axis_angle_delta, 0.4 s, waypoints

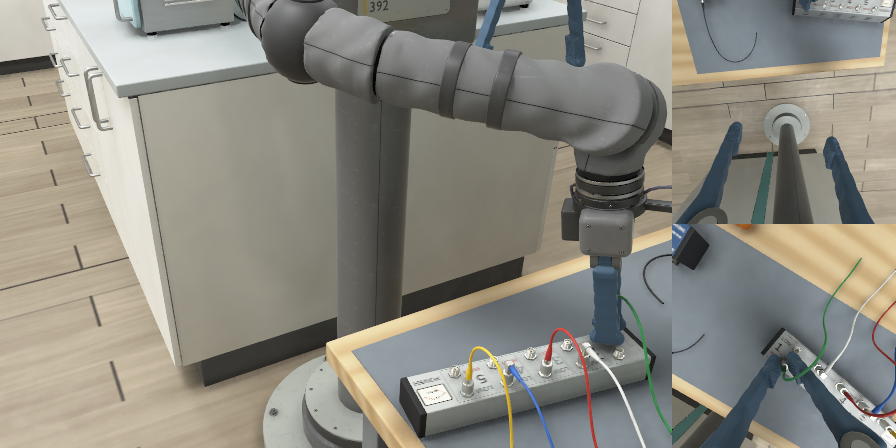R 702 -84 55, 13 12 -98, 66 -76 0, 10. L 416 2 262, 0 0 -100, -24 -97 0, 124. Camera 1103 -607 546, -77 37 -52, 43 90 -1

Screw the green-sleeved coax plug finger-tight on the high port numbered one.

right position: 0.1 -0.1 0.0; rotation: 0.00 0.00 -1.00 60.9; gripper: 0.0
left position: 0.0 0.0 0.0
